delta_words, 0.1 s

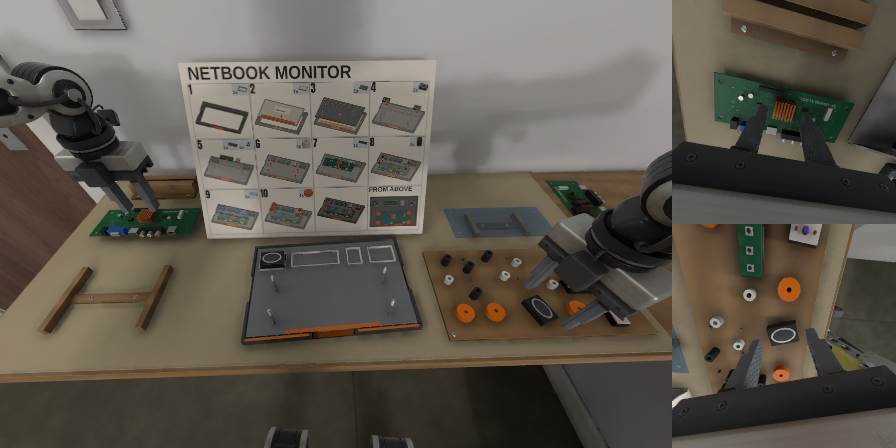R 312 356 182, 0 100 0, 33 0 -94, 54. L -377 347 375, 0 100 0, 100 0 3, 41. Base. Head 4 47. Camera 1253, 0 73 68, 100 0 0

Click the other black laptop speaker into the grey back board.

R down 5 L right 0 B500500500
